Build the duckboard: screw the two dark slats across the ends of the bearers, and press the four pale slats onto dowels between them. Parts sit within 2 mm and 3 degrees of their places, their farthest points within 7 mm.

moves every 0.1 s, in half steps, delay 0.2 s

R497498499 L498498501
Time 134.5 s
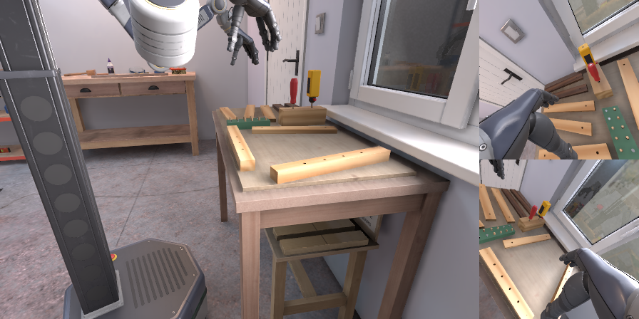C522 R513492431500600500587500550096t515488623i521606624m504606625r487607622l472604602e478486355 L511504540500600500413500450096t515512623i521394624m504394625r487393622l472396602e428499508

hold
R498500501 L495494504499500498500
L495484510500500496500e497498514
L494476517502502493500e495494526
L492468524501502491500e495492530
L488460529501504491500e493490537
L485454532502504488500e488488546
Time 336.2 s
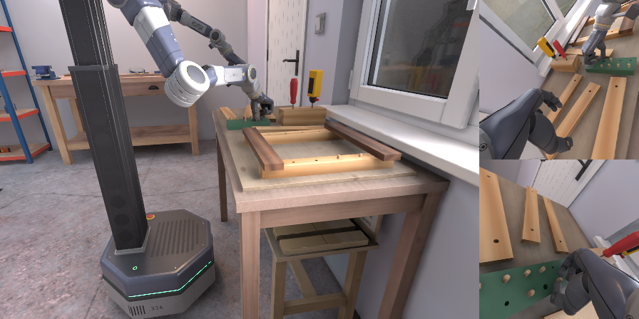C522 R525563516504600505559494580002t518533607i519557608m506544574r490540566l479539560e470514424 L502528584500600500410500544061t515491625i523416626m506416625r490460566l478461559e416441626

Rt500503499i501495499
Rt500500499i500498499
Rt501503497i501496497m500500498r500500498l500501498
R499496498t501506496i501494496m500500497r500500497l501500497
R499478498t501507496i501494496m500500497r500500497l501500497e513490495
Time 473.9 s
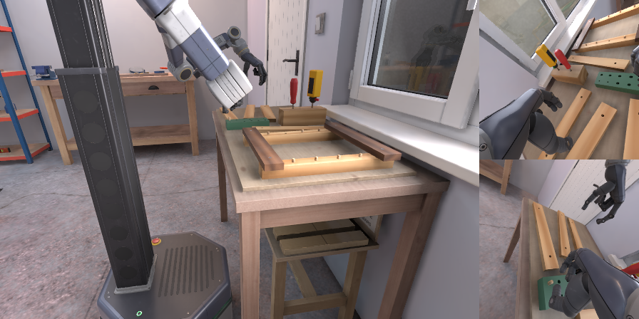C522 R494557518502600505544495590013t517527607i517567607m506544574r490540566l479539559e497515415 L522528569500600500411500545061t515491625i523416626m506416625r490460566l478461559e438510553

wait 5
R499500496
hold
hold
hold
hold
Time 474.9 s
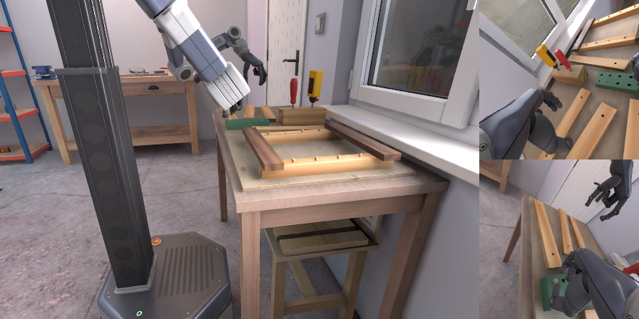C522 R494558518502600505544494589013t517527607i517567607m506544574r490540566l479539559e497515414 L522528569500600500411500545061t515491625i523416626m506416625r490460566l478461559e438510553

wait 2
R500508500502502499500t500505500i500495501
R503518501502504499500
R502518499i500495500
R500514500t500502500i501494500
R497508499i501494500
Rt500502500i501495500
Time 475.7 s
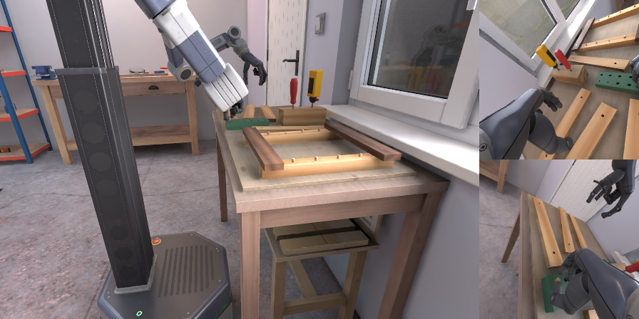C522 R494563519503600506546494589004t517532607i518560608m506544574r490540566l479539559e495516414 L522528569500600500411500545061t515491625i523416626m506416625r490460566l478461559e438510553

Rt500503500i500494500
Rt500503500i500494500
Rt500503499
Rt501501498i501498497
Rt501504497i501496496m500500497r500500498l500501498
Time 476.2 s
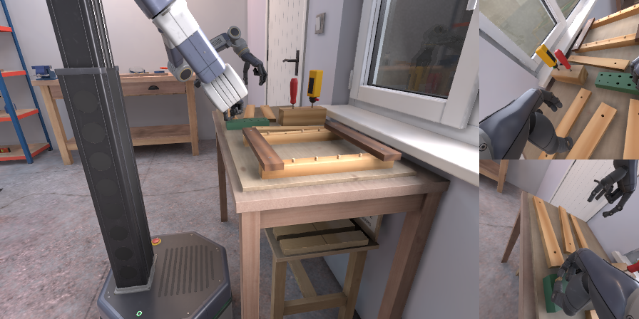C522 R494562519503600506546494589000t517534607i519554609m506544574r490540566l479539559e495516414 L522528569500600500411500545061t515491625i523416626m506416625r490460566l478461559e438510553

Rt501507496i501494495r500500497l501500497
Rm500500497l501500497
Rt501508497i501493497m500500497r500500497l501501498
Rm500500497r500500497l500500498
Rm500500497l500500498
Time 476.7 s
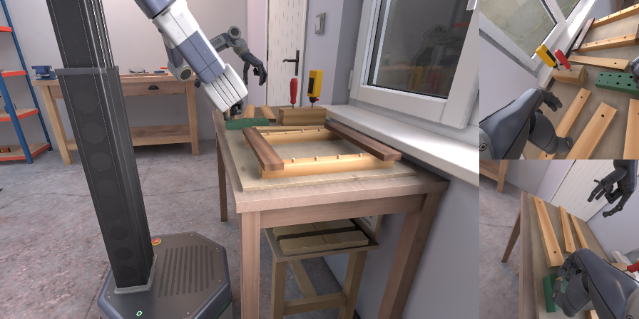C522 R494563518503600506546494589000t518535606i519553607m507544570r491540563l479539556e495516414 L522528569500600500411500545061t515491625i523416626m506416625r490460566l478461559e438510553

R499498498t501508496m500500497r500500497l500500498
R499492498
R499486498m500500497r499501497l500501498
R499476498
R499466498m500500497l500501498
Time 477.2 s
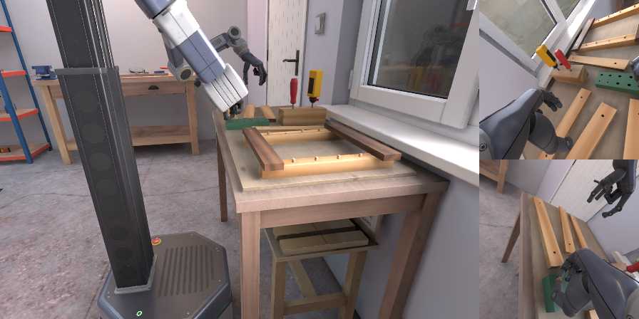C522 R494561519503600506546494589000t518535606i519553608m507544566r490540559l479540553e496516414 L522528569500600500411500545061t515491625i523416626m506416625r490460566l478461559e438510553

R502452495m500501498r500501499l500501499
R508442488e522484502
R525452471
R546468452r500501499
R559484438
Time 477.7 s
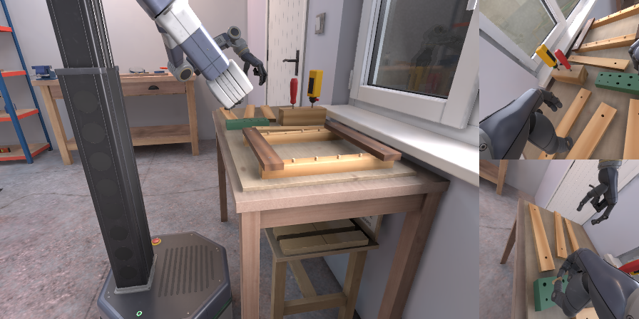C522 R499548514503600506546493589000t518535606i519553608m507545563r490542557l478541551e499514413 L522528569500600500411500545061t515491625i523416626m506416625r490460566l478461559e438510553

R567494431
R568498428e497506432
R568498428e498500434
R568500428
R570500427
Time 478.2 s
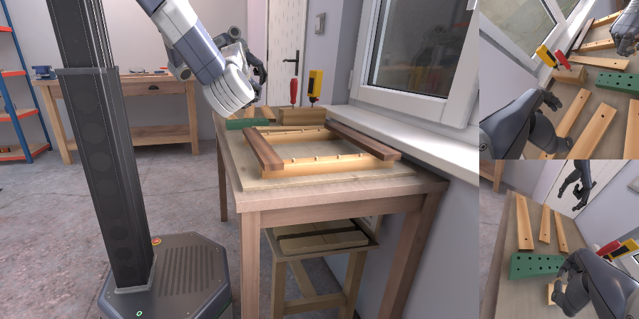C522 R516547497503600506546493589000t518535606i519553608m507545563r490542556l478541551e498516394 L522528569500600500411500545061t515491625i523416626m506416625r490460566l478461559e438510553

R570500427
R569498430
R567498431e504486455
R562500435e507484458
R553506445e503488469
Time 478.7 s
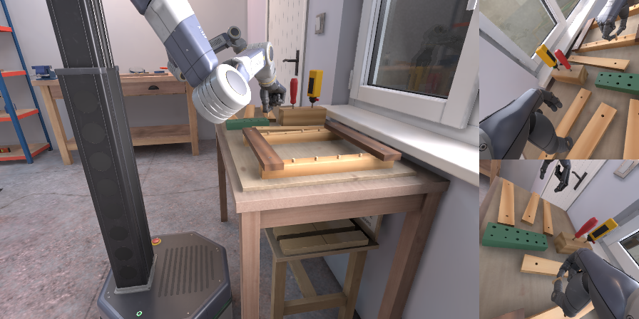C522 R535547477503600506546493589000t518535606i519553608m507545563r490542556l478541551e496514379 L522528569500600500411500545061t515491625i523416626m506416625r490460566l478461559e438510553

R541512456
R527526470
R516538481
R505538490
R500530496
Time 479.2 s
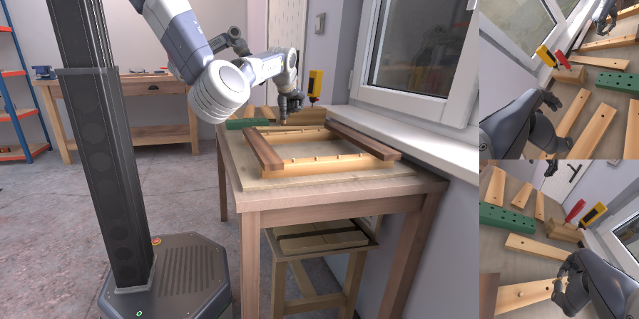C522 R546554466502600506546494589000t518535606i519553608m507545563r490542556l478541551e494514373 L522528569500600500411500545061t515491625i523416626m506416625r490460566l478461559e438510553

R499516498
hold
hold
hold
hold
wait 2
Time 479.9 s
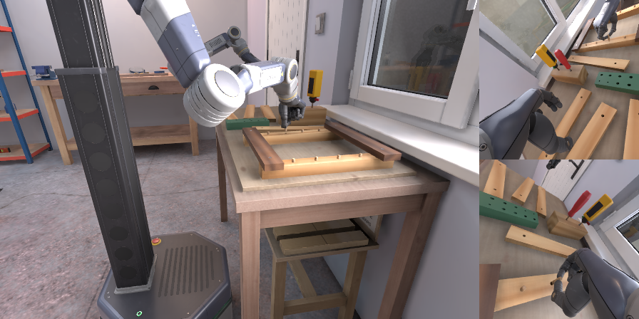C522 R546557466503600506546494589000t518535606i519553608m507545563r490542556l478541551e493515374 L522528569500600500411500545061t515491625i523416626m506416625r490460566l478461559e438510553

hold
R499502498
R499506498
R497510499
R497510499
R499510498
R499510496
hold
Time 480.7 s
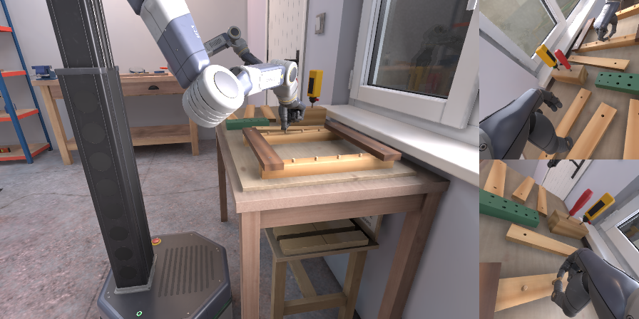C522 R546559466503600506546494589000t518535606i519553608m507545563r490542556l478541551e492515374 L522528569500600500411500545061t515491625i523416626m506416625r490460566l478461559e438510553

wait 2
Rt500504498i500497499
Rt500501500i500499500
Rt500498500i500501500
Rt500497500i500503500
Rt500495501i499504499
Rt500494501i499509500m500499503r500499502l500499502
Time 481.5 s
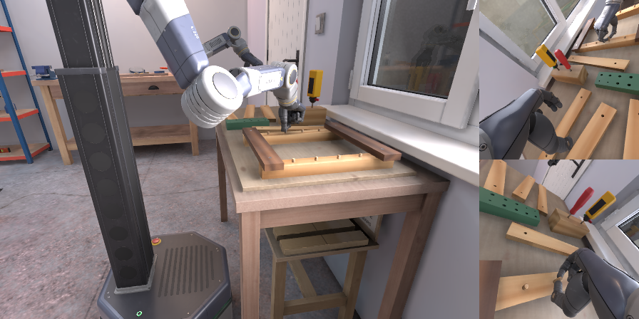C522 R546560466503600506546494589001t517533606i519555608m507545563r490542556l478541551e492516374 L522528569500600500411500545061t515491625i523416626m506416625r490460566l478461559e438510553

Rt500498500m500500506r500497503l500499504
Rt500501499m500500506r500499506l500499503
Ri500501500m500500506r500499504l501499505
R497496497m500499505r500500503
R497486497t500501500m500499504r500500502l501499504
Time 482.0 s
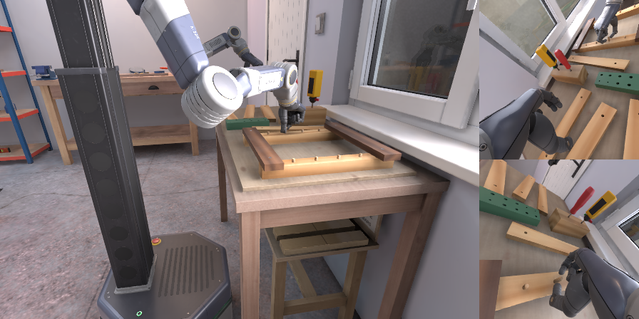C522 R546560466503600506546494589008t517530606i518563608m507544571r490540562l479540556e492516374 L522528569500600500411500545061t515491625i523416626m506416625r490460566l478461559e438510553

R499470498r500500502l500500502
R502470506r500500502
R507486519r500500502l500500501
R510504520r500500502
R504514509
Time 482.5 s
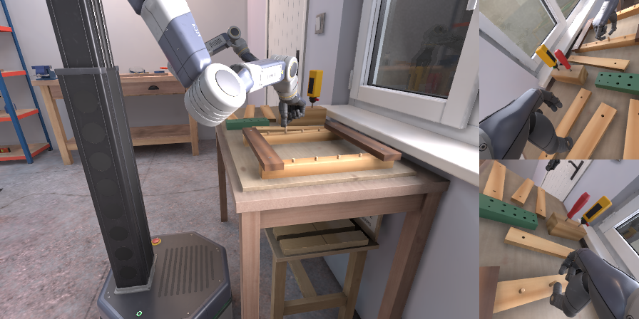C522 R547556469503600506546494589007t518531606i518563608m507543574r490540565l479539559e494514375 L522528569500600500411500545061t515491625i523416626m506416625r490460566l478461559e438510553

R500518500e503498501
R499526496
R499530496
R499530498t500499502
R499528498t500498503
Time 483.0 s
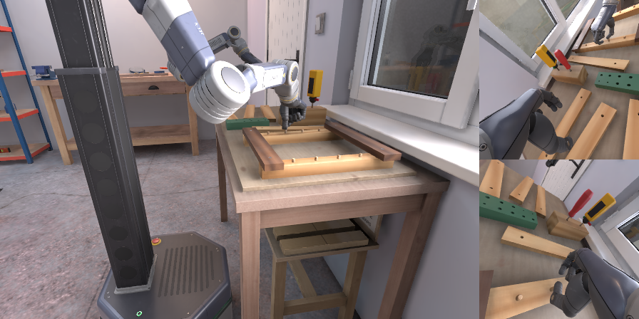C522 R547560469503600506546493589006t518532604i518563608m507543574r490540566l479539560e495514376 L521528569500600500411500545061t515491625i523416626m506416625r490460566l478461559e438510553

R499526498t500498504
R500526500t500497504
Rt500496505
hold
Rt499495507
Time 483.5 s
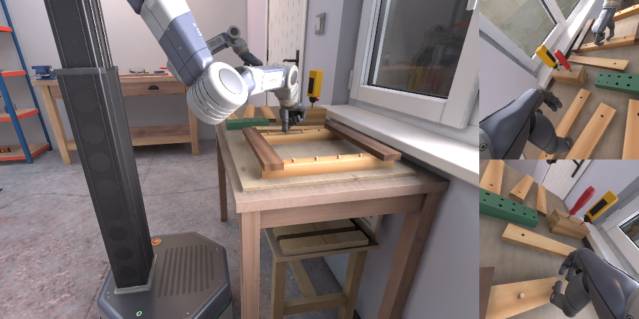C522 R547561469503600506546493588005t518533603i518563608m507543574r490540566l479539560e495514376 L521528569500600500411500545061t515491625i523416626m506416625r490460566l478461559e438510553

R498524501t499495508
R498516501t499494508
R499502498
R499482498t500494507
R499456496t499494505
R497444497t500499500
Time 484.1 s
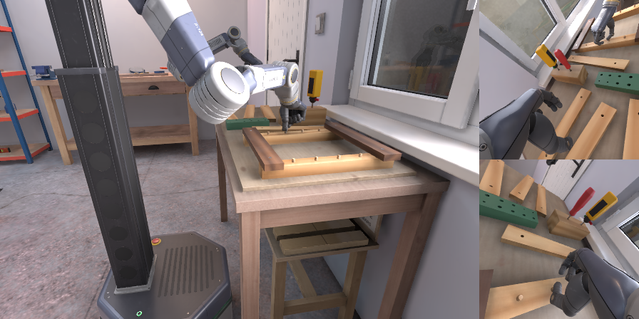C522 R548558470502600505546494589010t517528611i518563608m507543574r490540566l479539560e496514376 L522528570500600500411500545061t515491625i523416626m506416625r490460566l478461559e438510553

R497452497t500503496
R497470499t501504495
R497488499
hold
hold
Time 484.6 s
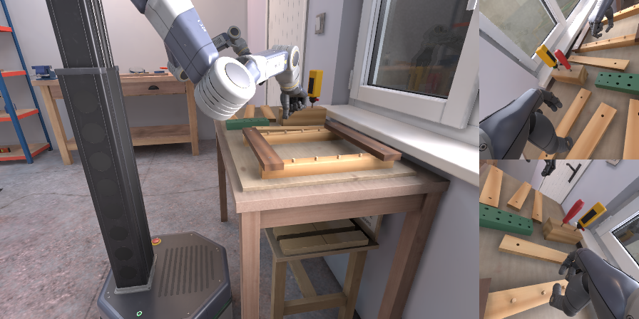C522 R547549469503600506546494589008t518530607i518563608m507543574r490540566l479539560e498512376 L522528569500600500411500545061t515491625i523416626m506416625r490460566l478461559e438510553

hold
Rt500500501i500501502m499500501
Rt500493509i499510511m499501512
Rt500479517i500525517m498511532
Rt501466516i504535514m498539547
Rt500468508i505527505m501559537
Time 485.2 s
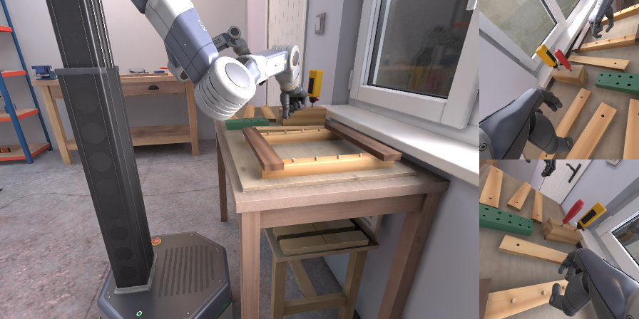C522 R547549469503600506546494589022t518523616i517575620m506544588r490540566l479539560e498512376 L522528569500600500411500545061t515491625i523416626m506416625r490460566l478461559e438510553

Rt497478500i505513500m502545518
Rt497490498i503507498m502526502
Rm501511500
Rt499498499
R500500506500496500500t499508501i501493500m500489500
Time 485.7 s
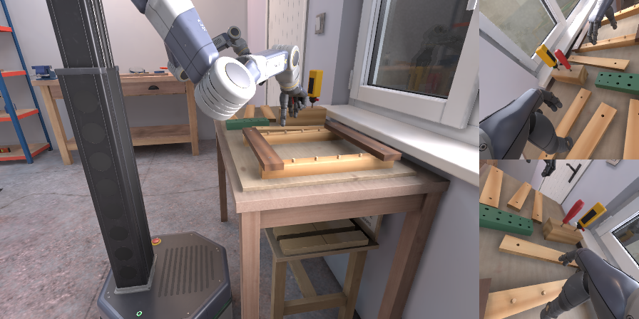C522 R547549469503600506546494589096t516489623i523603625m506605625r490540566l479539560e498512376 L522528569500600500411500545061t515491625i523416626m506416625r490460566l478461559e438510553

R503500525498490501500t499512501i501490500m500489500e530480516
R505502545496482501500t500515501i500490500m500489500e547470531
R508502564496476501500t500512500i500490499m500489499e557466551
R508502574496472501500t500502500i500499500m500498500e556462566
R509502578497470499500t500508500i500495500m500495499r500500499l500500499
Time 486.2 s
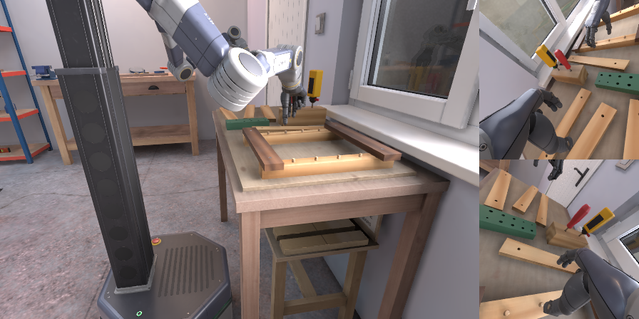C522 R549550481500600503531497595068t515505624i524589625m506589625r490540566l479539560e507506383 L522528569500600500411500545061t515491625i523416626m506416625r490460566l478461559e438510553

R508512570497470499500t500501500i500499500m500499500r500501500l501500500
R503528552498474501500t500509500i500495500m500495500r500500499l500500499
R501536530498480501500t500501500r500500501l500500501
R500536511500486500500t500505500r499500500l500500499
R500524500t500498500r500500501l500500501
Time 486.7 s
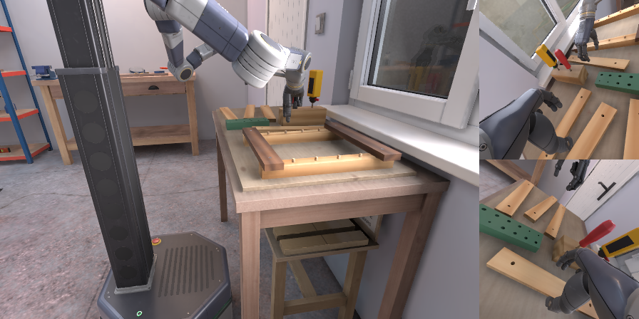C522 R551556496499600500507500600059t515511625i524585626m506585625r490540566l479539560e515499401 L522528569500600500411500545061t515491625i523416626m506416625r490460566l478461559e438510553

R499512496500498500500
Rt500498500
hold
Rl500500499
hold
hold
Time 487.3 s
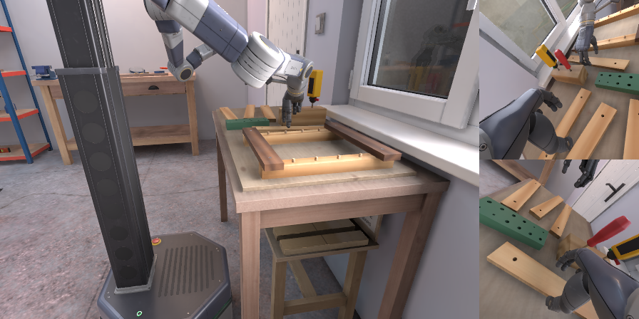C522 R551559496499600500505500600060t515510625i524585626m506585625r490540566l478539559e515500403 L522528569500600500411500545061t515491625i523416626m506416625r490460566l478461559e438510553

hold
R497508497t500504500i500495500m500495500 Lt500504500i500496500m500496500
R497520499
R497524499t500504500i500495500m500495500
R499522498t500504500i500495500m500495500
R499516498t500504500i500495500m500495500
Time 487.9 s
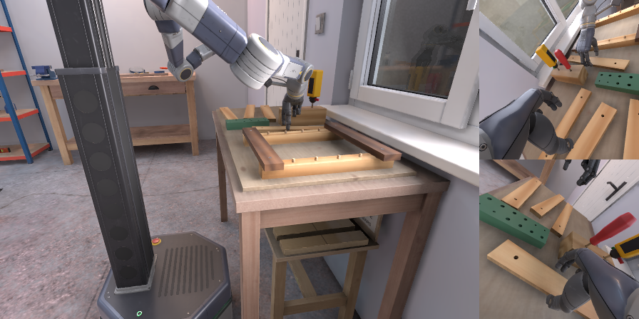C522 R551563496499600500505500600052t515513625i524580626m506580625r490540566l478539559e514501404 L522528569500600500411500545068t515494625i523412626m506412625r490460566l478461559e438510553

R497510499t500504500i500495500m500495500
Rt500499500i500494500m500495500
Rt500504499i500498499m500499499r500500499
R499500496t501513498i499496499m500496499r500500497l501500498
Rt502521496i499494498m500494498
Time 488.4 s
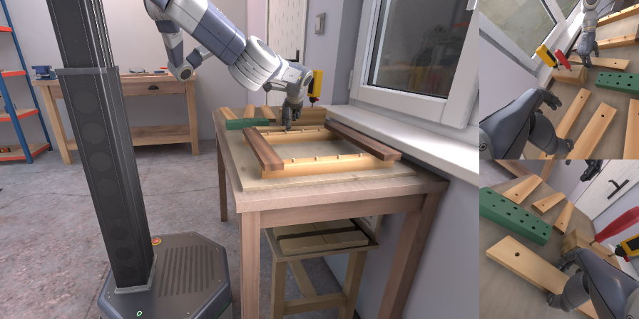C522 R551566496499600500505500600045t515514624i524574625m506575625r490540566l478539559e513502405 L522528569500600500411500545068t515495625i523412626m506412625r490460566l478461559e438510553

Ri499492499m500493498r500500497l501501497
R497496499t501520497i499490499m500491498r500500497
R497484499t501519497r500500497l501500498
R499466498r500500497l500500498
R499442498r500500497l500500498e516480487
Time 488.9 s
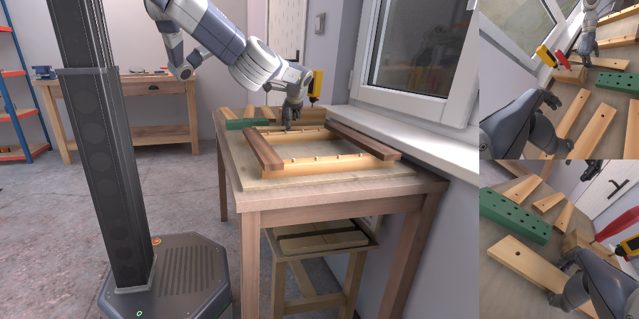C522 R551565496499600500506500600043t515517624i523575626m507575625r490540562l479540556e513502404 L522528569500600500411500545068t515495625i523412626m506412625r490460566l478461559e438510553

R499424498503502501500e521476481
R500420496512508508500m499490497r500501497l500501498e513486478
R502424495520514518500e502496473 L500496496
R502428493522518524500 L511490485492498501500
R502428493524518523500r499501499l500501499 L524482473483496500500
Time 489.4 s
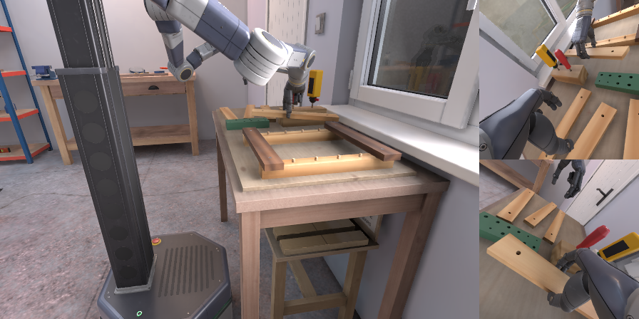C522 R551546496493599508512493599043t515517624i523575626m506575625r491541558l479541553e516498398 L522528569500600500411500545068t515495625i523412626m506412625r490460566l478461559e438510553

R502430493523518521500 L538472459475494501500
R503430492523518521500 L547464451468494502500
R503430492523518521500r500501499l500500499 L550462448466492501500
R502430493521516522500 L550462446466492501500
R501430491522516524500e495504483 L550462446467492502500
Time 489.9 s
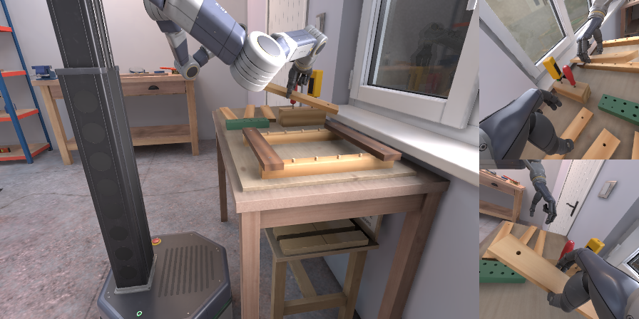C522 R552524495475590535534474590043t515517624i523575626m506575625r490542556l478542551e513501392 L534519556499596472408510537068t515495625i523412626m506412625r490460566l478461559e447507555

R503432490524518523500e493506481 L550464446467492502500
R505432490523518521500e490508485 L550466446466492501500
R503432490523518521500e489510489 L550464446466492501500
R503432490523518521500e490510491 L548466447466492501500
R505432490523518521500e490510491 L548466447468492500500
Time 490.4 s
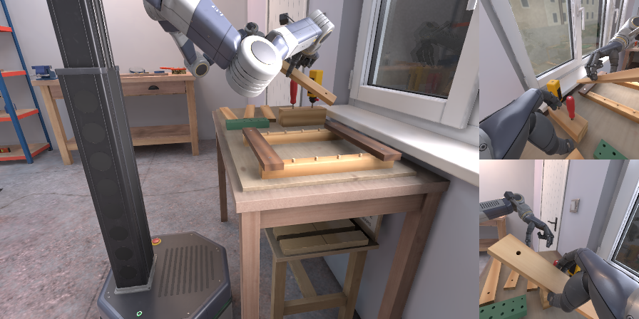C522 R552505494466573559555465575043t515517624i523575626m506575625r490542556l478541551e511504387 L549509540500581442405518526068t515495625i523412626m506412625r490460566l478461559e458506554

R506432487523518521500 L548468442467492502500
R507434484523516521500 L547468440467492502500
R510434481524516523500 L544472437466492501500e524508480
R513438480524518523500 L541474434466492501500
R521446470523518521500 L538478431466492501500
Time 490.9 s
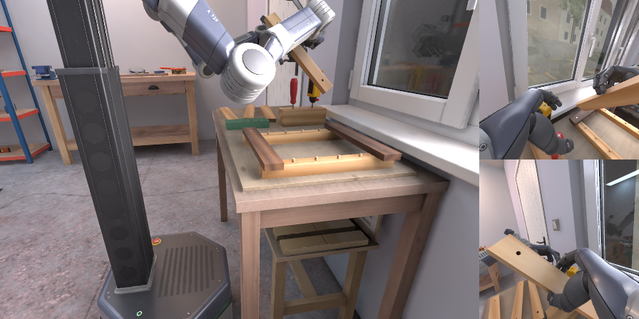C522 R555487492464552578572463558043t515517624i523575626m506575625r490542556l478541551e508507385 L561501524503561421403522514068t515495625i523412626m506412625r490460566l478461559e466507549

R530458460523518521500 L534480429466492501500
R537476453521518522500 L531484426466492501500
R544492448521518522500e477518490 L530486424467492502500
R546506448523518521500e472520494 L528490423467492502500
R544516448523518521500 L522492420466492501500
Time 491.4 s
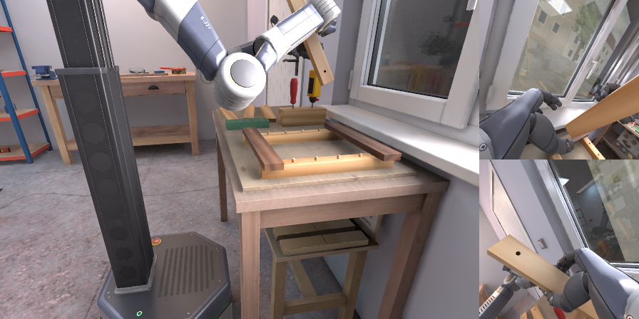C522 R564477482471526592588469536043t515517624i523575626m506575625r490542556l478541551e502511383 L571495504508532406402522499068t515495625i523412626m506412625r490460566l478461559e470513538

R539522452523516521500 L518496420466492501500
R535524458521516520500 L513498424468492502500e494522457
R528520467517512515500 L510500438477494501500e495516470
R519514477510508509500 L506500455486496501500
R506506489504504505500 L501500476
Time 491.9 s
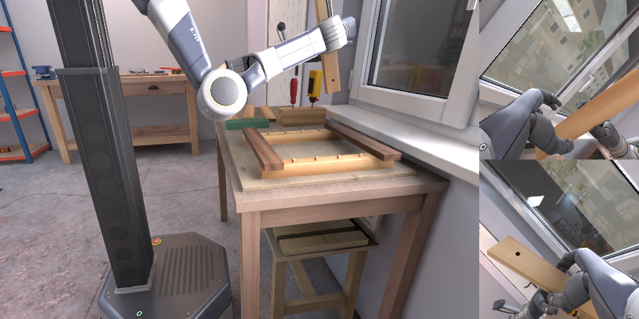C522 R576482469483502599597481517043t515517624i523575626m506575625r490542556l478541551e494517384 L576493483514503401403518487068t515495625i523412626m506412625r490460566l478461559e469519527

hold
L496500500499500498500
R498498501
hold
L498498501
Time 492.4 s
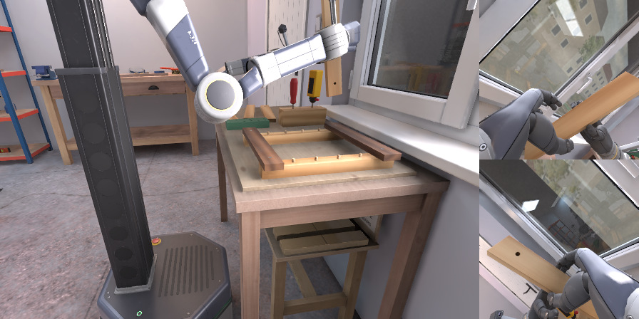C522 R577483468485500599597483515043t515517624i523575626m506575625r490542556l478541551e493518384 L577493480515500401403518485068t515495625i523412626m506412625r490460566l478461559e469520525

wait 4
R496498501 L497498499
hold
hold
hold
L500498485498498501500t500496500i500503500m500505500
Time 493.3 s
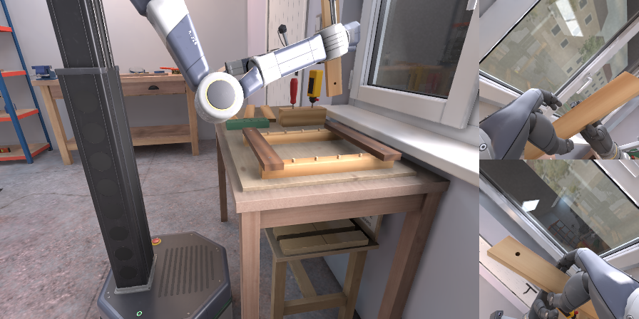C522 R577483468485500599597483515043t515517624i523575626m506575625r490542556l478541551e493518384 L577493480515500401403518485068t515495625i523412626m506412625r490460566l478461559e469520525

L503498469496498501500
L502500463t500496500m500505500
L504500466t500496500i500503500m500505500
L501498480t500496500i500503500m500505500
Lt500496500i500503500m500505500
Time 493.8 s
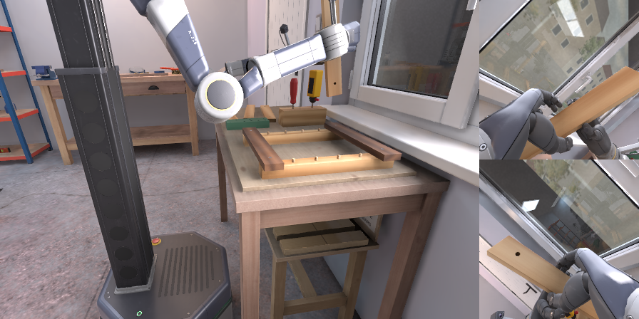C522 R577483468485500599597483515043t515517624i523575626m506575625r490542556l478541551e493518384 L578493473516499401403517484059t515490625i523415626m506418625r490460566l478461559e469520523

Lt500496500i500504500m500505500
R496496500 Lt500496500i500504500m500505500
Lt500496500i500504500m500502500
Lt500496500i501505500m500499500
Lt500501500i501505500
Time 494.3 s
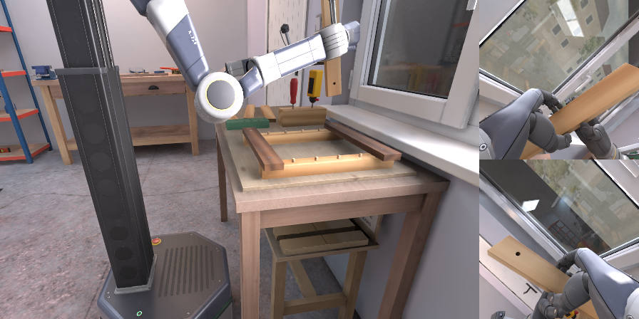C522 R577483468485500599597483515043t515517624i523575626m506575625r490542556l478541551e493518384 L578493472516499401403517484047t515485625i523421626m506424626r490460566l478461559e469520522

R498498501 Li500506500
Lt500496499i500503499m500503499
Lt500488499i499506499m500506499r500500498l501500499
L497498499t501481497i499509498m500509498r500500497l501500497
Lt501481497i499510498m500509498
